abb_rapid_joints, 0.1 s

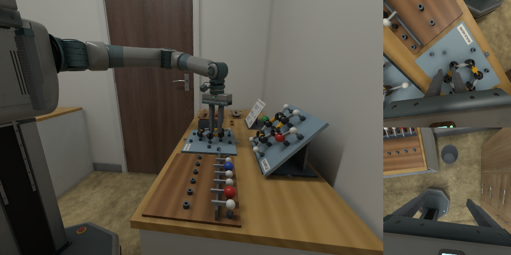R joints 122 41 -104 127 -67 83 -99, 453 -172 288, 0 0 -100, 0 -100 0, 128. L joints 92 65 -103 91 90 -79 -78, 592 504 78, -1 2 -100, -97 24 1, 29. Torso joints 658. Base. Camera 834 -285 337, -40 87 -29, 91 42 -2
T_ROB_R: MoveAbsJ [121.6,41.4,-103.7,126.6,-66.6,82.8,-99.1], vmax, fine, tool0;
T_ROB_R: g_MoveTo 128.0;
T_ROB_L: MoveAbsJ [92.2,65.1,-103.4,91.3,89.9,-79.3,-78.0], vmax, fine, tool0;
T_ROB_L: g_MoveTo 29.2;
Set_torso [657.8];
Set_base [0.0,0.0,0.0];

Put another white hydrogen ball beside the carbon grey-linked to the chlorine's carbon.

T_ROB_L: MoveAbsJ [91.2,58.7,-102.1,91.1,90.1,-79.4,-82.9], vmax, fine, tool0;
Set_base [0.1,0.0,0.0];
